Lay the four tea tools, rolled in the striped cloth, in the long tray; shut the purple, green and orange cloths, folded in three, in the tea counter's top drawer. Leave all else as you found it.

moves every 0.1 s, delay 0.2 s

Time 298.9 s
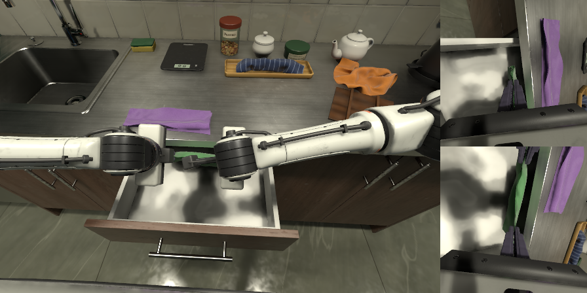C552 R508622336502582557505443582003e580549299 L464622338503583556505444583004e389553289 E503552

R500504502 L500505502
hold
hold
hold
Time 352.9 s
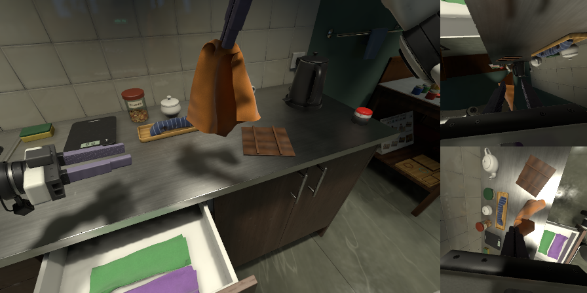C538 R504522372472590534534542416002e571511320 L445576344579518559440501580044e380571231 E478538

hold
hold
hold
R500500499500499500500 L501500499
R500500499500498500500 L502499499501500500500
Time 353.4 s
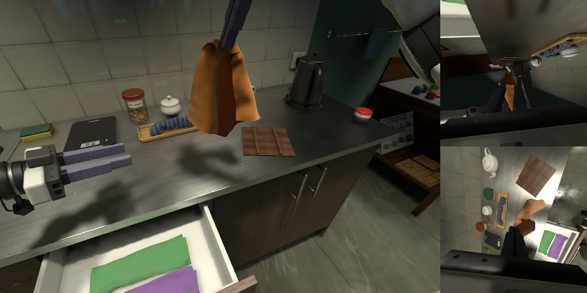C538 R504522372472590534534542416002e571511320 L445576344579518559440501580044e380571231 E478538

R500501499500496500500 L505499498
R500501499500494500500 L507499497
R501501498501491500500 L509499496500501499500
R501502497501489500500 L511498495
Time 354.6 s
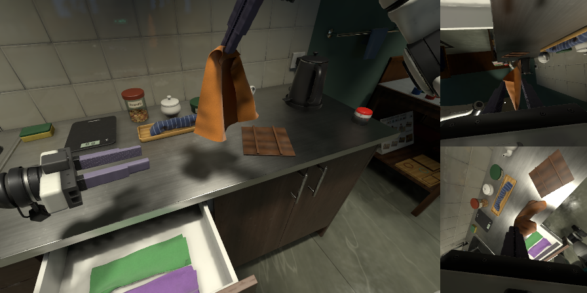C538 R504525368458588521568546443002e576516321 L459573338582516556444501583044e379570230 E478538

R501502496502485499500 L516497494
R500502496502485499500 L517496494500502499500
R500502496501485500500 L519496494
R501502496501485499500 L519496495501501499500
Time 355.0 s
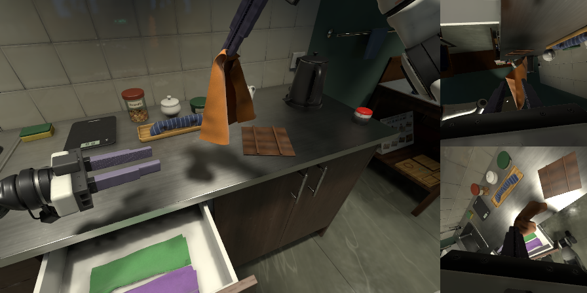C538 R505525367455588513579546460002e576517321 L467571335583514553446501584044e380571231 E478538

R502502496502486499500e499497500 L520496495501501500500
R501502497502486499500e501495498 L520496495500501500500
R502502497501486499500 L520495495500502499500
R502502496501485499500e497495499 L519496496
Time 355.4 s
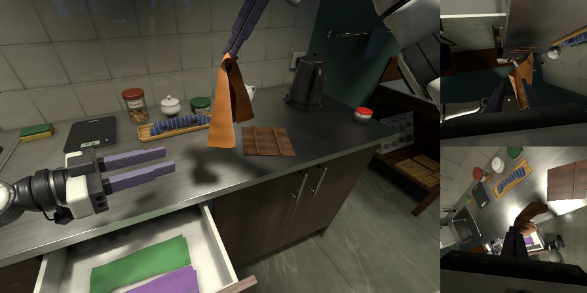C538 R505526365454589505586546480002e575517321 L475570333584513552447501585044e381570233 E478538

R501502496502485499500e499493498 L520497496501501499500
R501501496502486499500e498493498 L520495496
R501501497501487499500e494495499 L518496496500501500500
R501502498501488499500 L515497497500501500500
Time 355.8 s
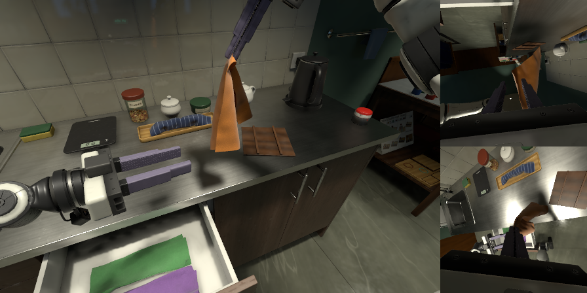C538 R506527363455589497589545501002e574514321 L484568331585511551449501586044e382570237 E478538

R501502498501491500500 L512497498500501499500e501495507
R501501498501493500500e499496499 L510498497
R501500499501495500500 L507498498
R500499499500497500500 L504499499
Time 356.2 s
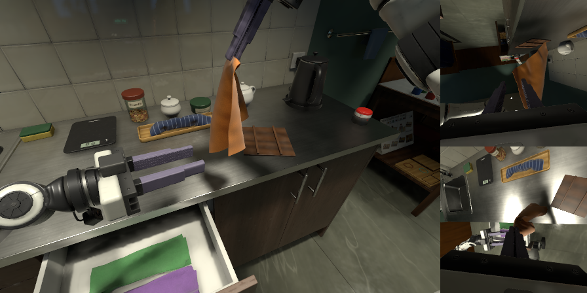C538 R506528362456590491588545514002e572513321 L490566330586511550450501586044e383567240 E478538

hold
hold
hold
hold
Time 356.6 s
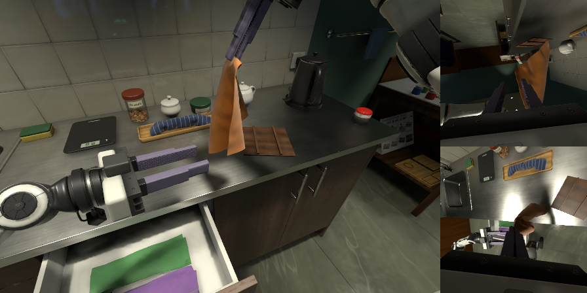C538 R506528362457590490588545517002e572512320 L491566330586511550450501587044e383567240 E478538

hold
hold
hold
hold
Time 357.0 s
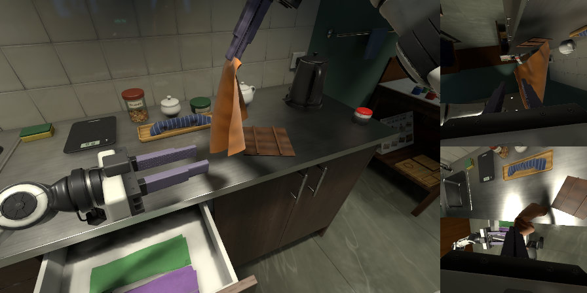C538 R506528362457590490588545517002e572512321 L491566330586511550450501587044e383567240 E478538

hold
hold
hold
hold
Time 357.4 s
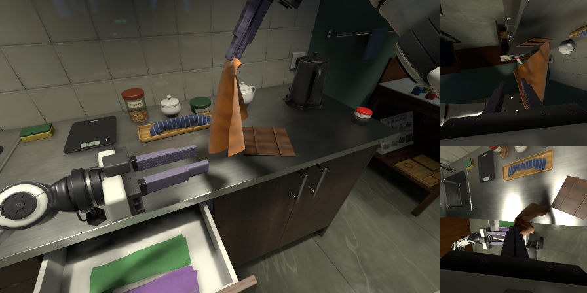C538 R506528362457590490588545517002e572512321 L491566330586511550450501587044e383567240 E478538

hold
hold
hold
hold
hold
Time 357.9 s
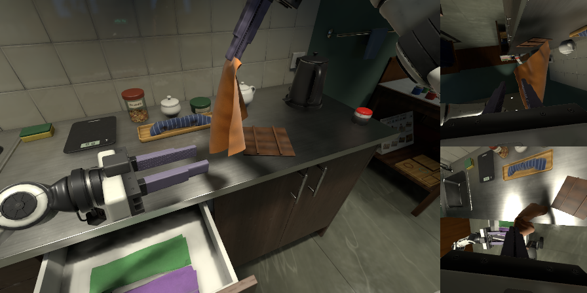C538 R506528362457590490588545517002e572512321 L491566330586511550450501586044e383567240 E478538

hold
hold
L502501501500500500496
L504501503
L508502505
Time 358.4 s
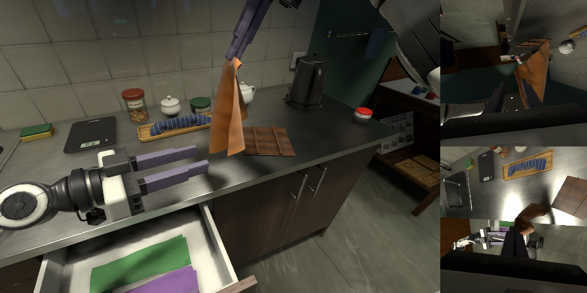C538 R506528362457590490588544517002e572512321 L491566330586511550450501586044e383567241 E478538

L511503507501500500496
L514504510
L516504512500500500497
L518504512
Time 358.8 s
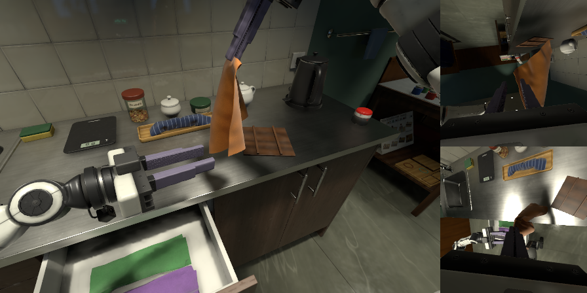C538 R506528362457590490588544517002e572512321 L496568333586510550450500587037e386568245 E478538

L518505512
L517505513
L516505513e513497516
L515504511
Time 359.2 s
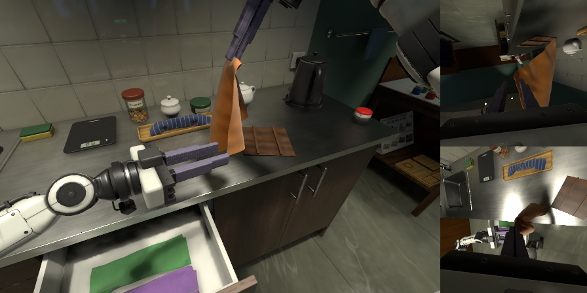C538 R506528362457590490588544517002e572512321 L504570338586510550450500587034e392568252 E478538

L512503508
L508503505
L504501504
hold
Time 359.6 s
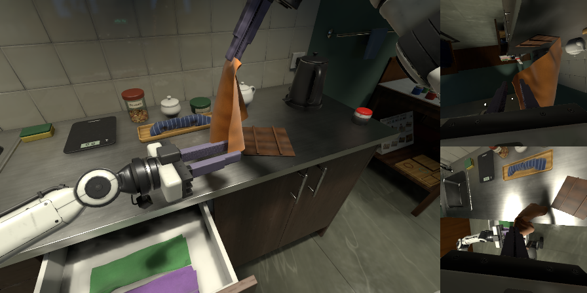C538 R506528362457590490588545517002e572512321 L509571342586510550450501587034e396568257 E478538

hold
hold
L500500500500500500496
hold
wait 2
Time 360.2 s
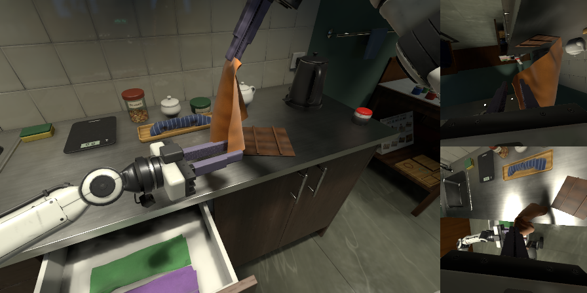C538 R506528362457590490588545517002e572512321 L509571343586511550450500587034e397568257 E478538

L500500500500500500496
hold
L500500500500500500496
hold
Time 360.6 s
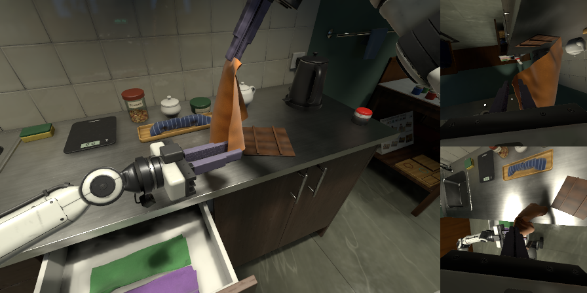C538 R506528362457590490588545517002e572512321 L510571343586511550450500587026e397568257 E478538

L500500500500500500496
hold
L500500500500500500496
hold
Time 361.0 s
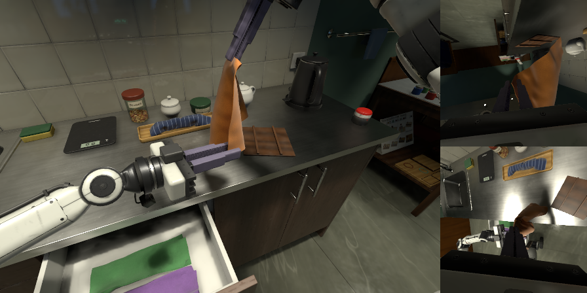C538 R506528362457590490588545517002e572512321 L510571343586511550450500587018e397568257 E478538

L500500500500500500496
hold
L500500500500500500497
hold
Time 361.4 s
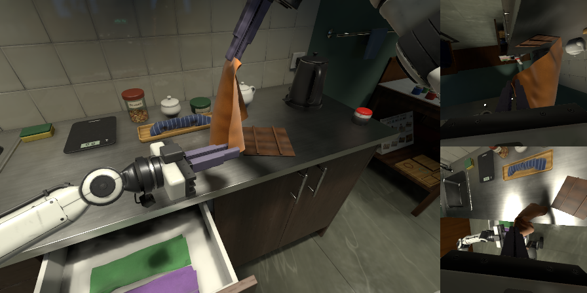C538 R506528362457590490588545517002e572512321 L510571343586511550450500587010e397568257 E478538

L500500500500500500497
hold
hold
hold
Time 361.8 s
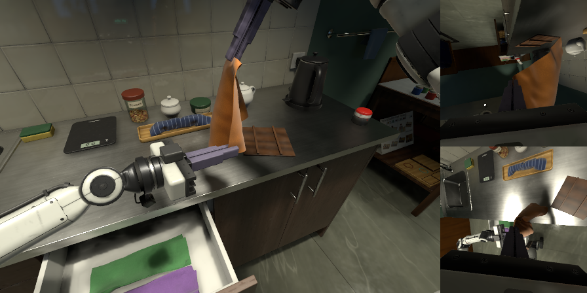C538 R506528362457590490588544517002e572512321 L510571343586511550450500587002e397568257 E478538

hold
L500500500500500500506
hold
hold
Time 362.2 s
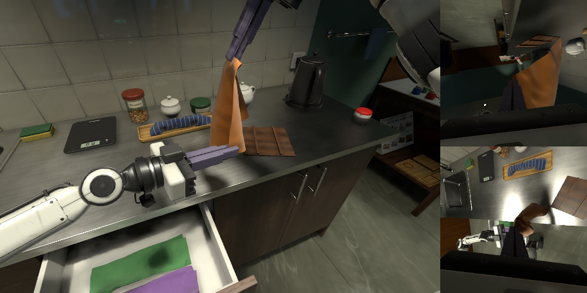C538 R506528362457590490588544517002e572512321 L510571343586511550450500587002e397568257 E478538

hold
hold
hold
R500500500501499500500 L498499499499500501500
R499500499 L495497499499499503500
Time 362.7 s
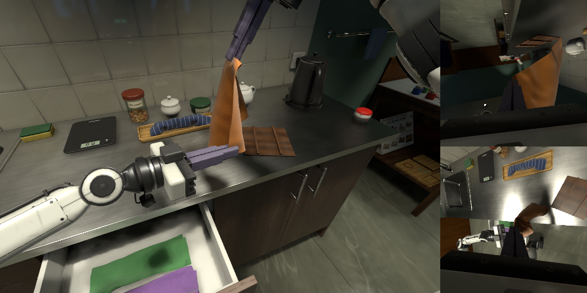C538 R506528362457590490588545517002e572512321 L510571343586511550450500587002e397568257 E478538

R498500499502498501500 L491494498498497505500
R498500498503497501500 L488491498497496507500
R498500498503496501500 L485490497496496508500
R497499498503496501500 L485490497496496509500
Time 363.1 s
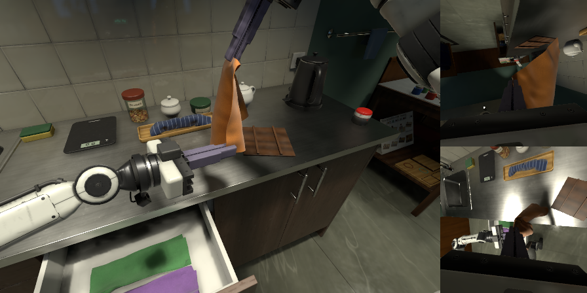C538 R506528362456589491587545520002e573513321 L507570342584516552447500585002e392551259 E478538

R497499498503496502500e506499498 L483489497496496509500
R497499497504496502500 L479486497495495511500
R496499497505495502500 L475484496494493513500
R494500496506494502500 L473482496493492515500
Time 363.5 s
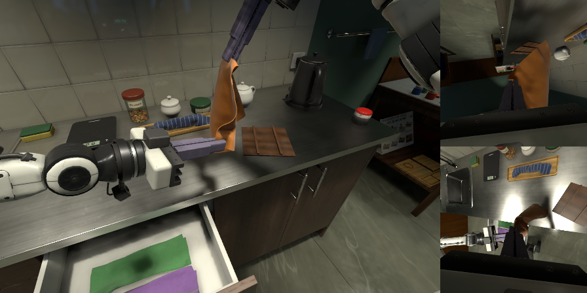C538 R504528361455589494585545528002e575513320 L498564340576532556441497581002e393517257 E478538

R494501496506494503500 L473482496493492515500e513451475
R493501496505494503500 L474481495493492515500e508465476
R492501496505493502500 L473480496493492515500e508472478
R492501496505493503500 L474479496492491513500
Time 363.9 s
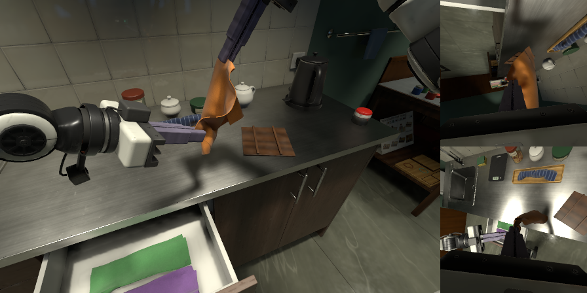C538 R502528359452588497581545538002e577515320 L488557339562550560434492575002e398494246 E478538

R493501496504493503500 L475478496491490511500
R493501496503493503500 L475477497490488510500
R492502496503493503500 L475477497490488509500
R492503495503493503500 L475477497490488509500
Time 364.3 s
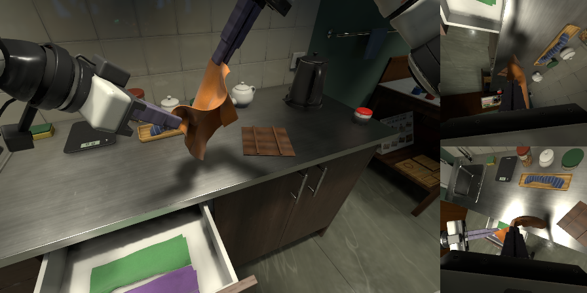C538 R498528358449586498574545550002e578517321 L476547337542568560426488566002e402484239 E478538

R491503495503493503500 L475477497490488509500e519484495
R491503496503493503500 L475476497490488510500e522484497
R491503495504493503500 L476476496490488510500e520489502
R491503495504493503500 L477478497491489509500e516495507
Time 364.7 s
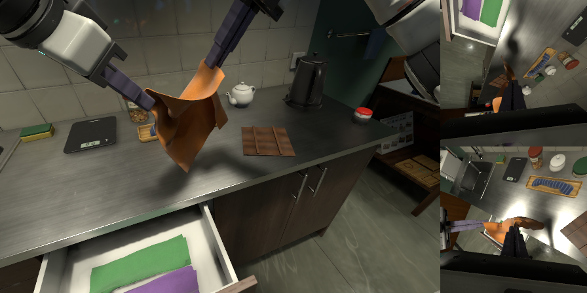C538 R495530356446584496566546559002e578519321 L465537336522581555417486553002e410478236 E478538

R491503496503493503500 L477479497492489508500
R492502496502494503500 L480483498493491507500
R494502497502496502500 L485486498494493506500
R497501498501497501500 L490491498496495504500
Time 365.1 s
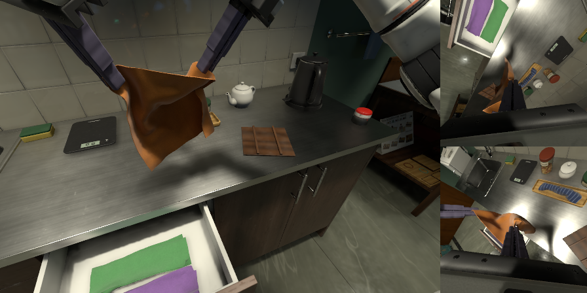C538 R491531354443582495558545568002e578521322 L455527334503589546411481541002e417476239 E478538

R498501499501498501500 L494494499498497503500
L496497500499498502500
hold
R501500500
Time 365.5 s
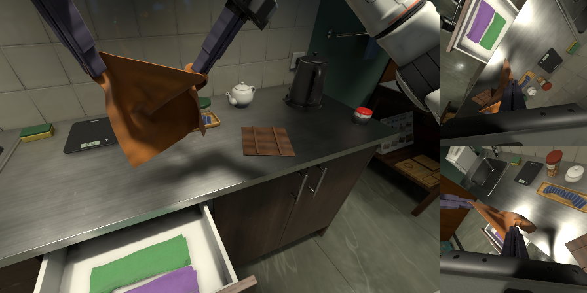C538 R489531353441580494554545571002e578522322 L451524333495591541409479537002e420475241 E478538

hold
hold
hold
hold
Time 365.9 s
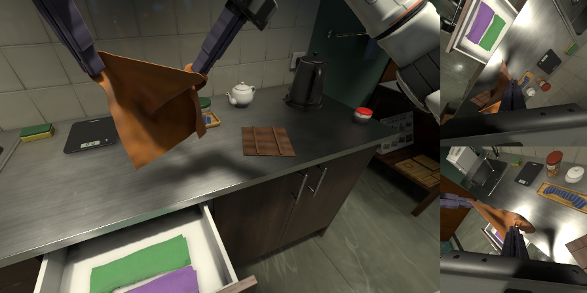C538 R489531353441580494554545571002e578522322 L451524334494591540409478536002e420475241 E478538

hold
hold
hold
hold
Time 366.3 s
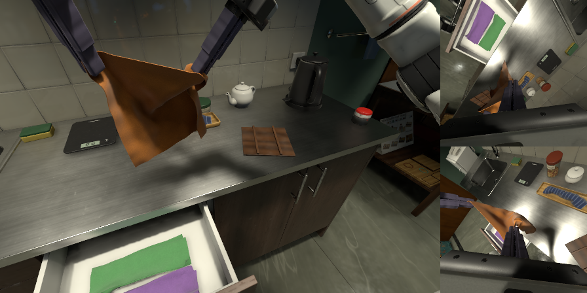C538 R489531353441580494554545571002e578522322 L451524334494591540409478536002e420475241 E478538

R500500500500500499540
R500500500500500499540
R500500500500500500540
R501500500500500500540 L500499500
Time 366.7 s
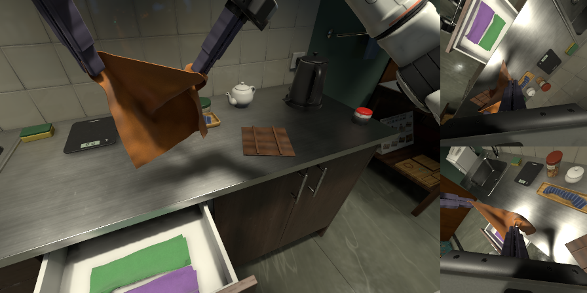C538 R489531353441581494554545571002e578522322 L451524334494591540409478536002e420475241 E478538

hold
hold
R500500500500499500500
R501501500501498501500 L500500500
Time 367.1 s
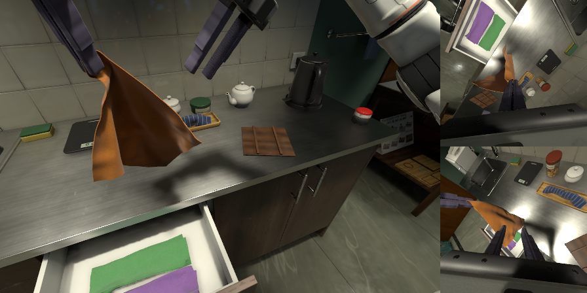C538 R489531353441581494554545571042e578522322 L451523334494591540409478536002e421475241 E478538

R503503500502497502500 L499500500499499500500
R505505501503496503500 L498499500499498500500
R507506502504494505500 L498499500499498500500
R510508502505491506500 L497499499499497499500
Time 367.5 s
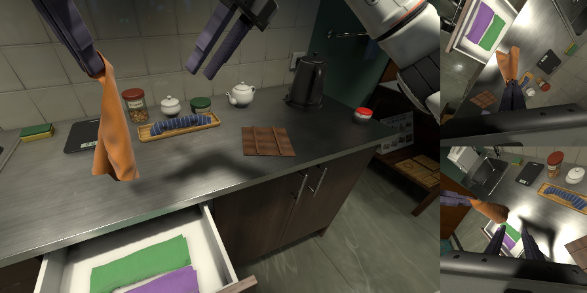C538 R490532353440580494551544574044e580524322 L451523334494592540409479535002e421475241 E478538

R512511503506489507500 L497499499499496499500e498503503
R513512503506488509500 L496498500499496500500
R513513502507487509500 L496498500498496500500
R512514501507486509500 L497498499498496500500
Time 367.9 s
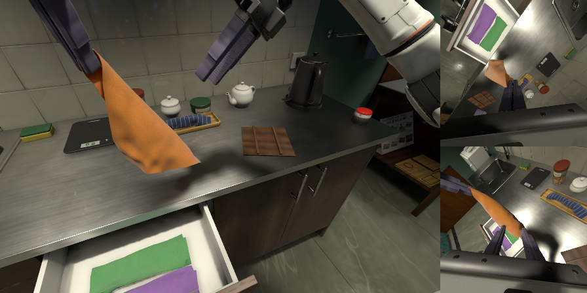C538 R495536354433574491535542584044e587531320 L449523333493592538407480531002e421476242 E478538

R510515499507487510500 L496498499498496500500
R507517498508489511500 L496499499499496499500
R505520497508491512500e521520488 L497499499499496499500
R502522495508494513500 L497499499499497500500
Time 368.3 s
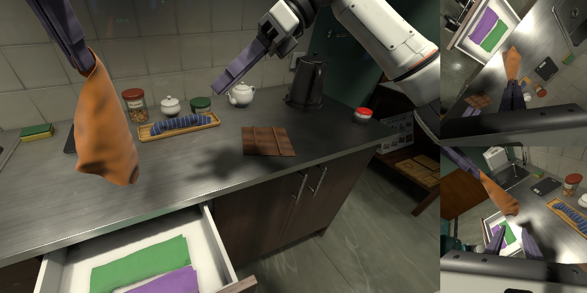C538 R500542354425565485512536593044e595540317 L447522333491593535405481526002e422476243 E478538

R500523493508496515500 L498499500498497500500
R498524492508496515500 L498499500498497500500
R496525491508496515500 L497499500498497500500
R494526490508496515500 L497500499499497500500
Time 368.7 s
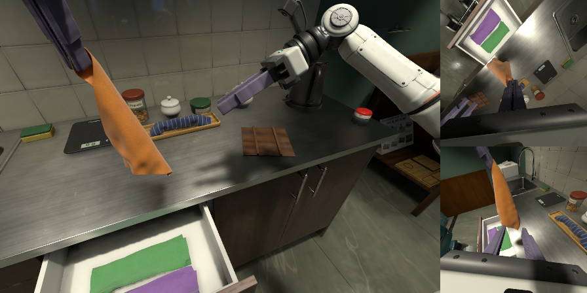C538 R500553351415550485497524597044e605550309 L446522333490594532404482522002e423476245 E478538

R494526490507496515500 L497499499499497499500
R495524491507496514500 L498499499499497499500
R495521493507497513500e506515489 L498500500499497500500
R496517494505498510500e503513492 L499500500499498500500
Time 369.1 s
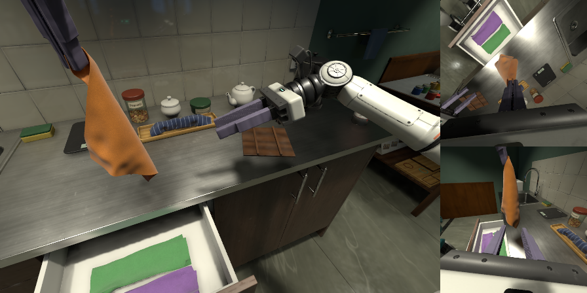C538 R498564347406531485487511599044e610560302 L445522332489595530403483518002e424477246 E478538

R498513495504498507500e501512494 L499499500499499500500
R498508496503499505500
R499505498 L500500500500499500500
R499502499500499501500 L500500500
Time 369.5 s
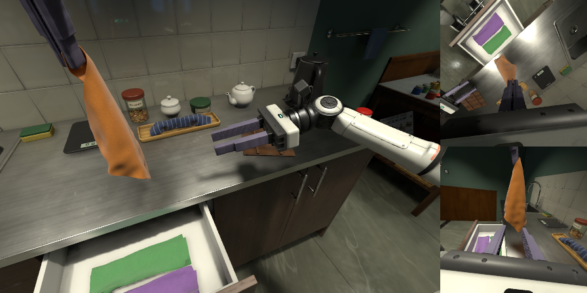C538 R496570345403519484483501599044e611564299 L445521332488595528403484516002e425477246 E478538

hold
R500500500500500500500
hold
hold
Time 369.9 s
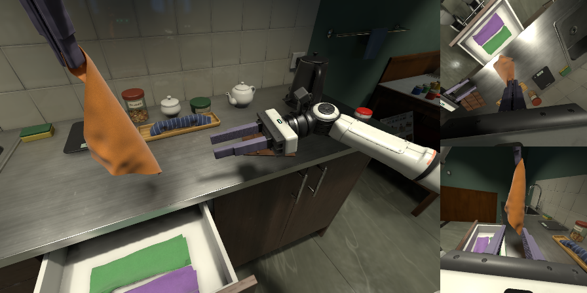C538 R496571344403518483483500599044e611565299 L445521332488595528403484515002e425477246 E478538

hold
hold
hold
hold
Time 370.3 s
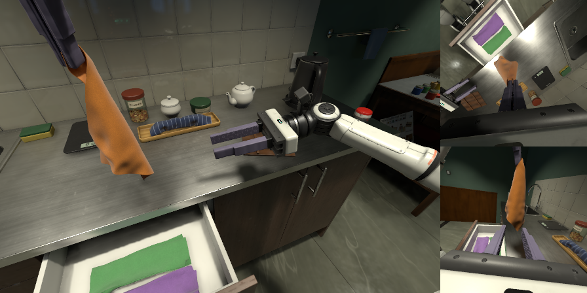C538 R496571344403518483483500599044e611565299 L445521332488595528403484515002e425477246 E478538

hold
hold
hold
hold
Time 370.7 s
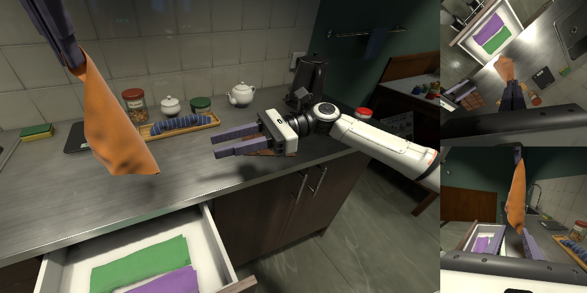C538 R496571344403518483483500599044e611565299 L445521332488595528403484515002e425477246 E478538

hold
hold
hold
hold
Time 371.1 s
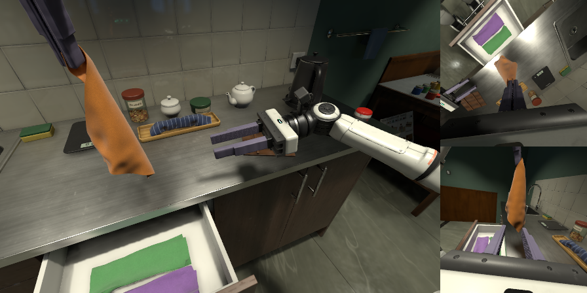C538 R496571344403518483483500599044e611565299 L445521332488595528403484515002e425477246 E478538

hold
hold
hold
hold
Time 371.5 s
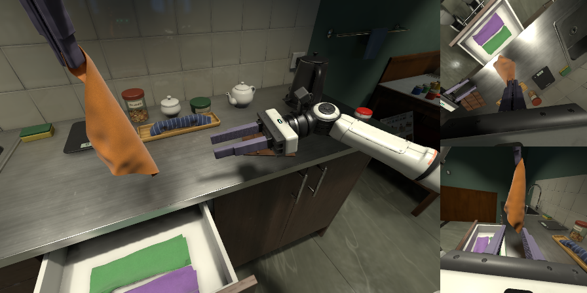C538 R496571344403518483483500599044e611565299 L445521332488595528403484515002e425477246 E478538

hold
hold
hold
hold
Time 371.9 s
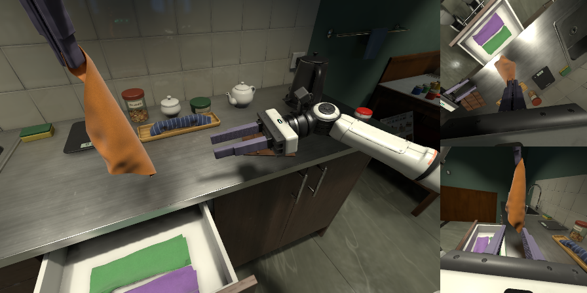C538 R496571344403518483483500599044e611565299 L445521332488595528403484515002e425477246 E478538

hold
hold
hold
hold
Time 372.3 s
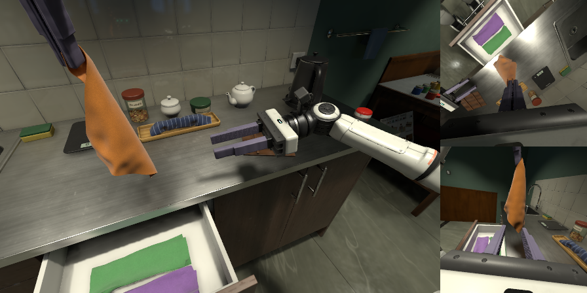C538 R496571344403518483483500599044e611565299 L445521332488595528403484515002e425477246 E478538

hold
hold
hold
hold
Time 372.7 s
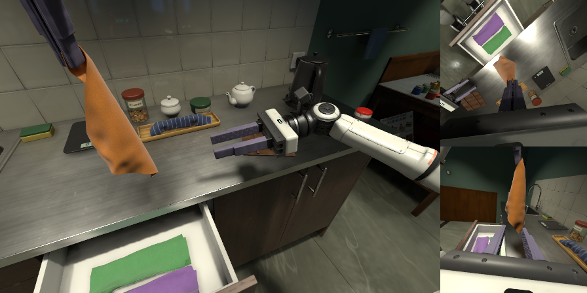C538 R496571344403518483483500599044e611565299 L445521332488595528403484515002e425477246 E478538

hold
hold
hold
hold
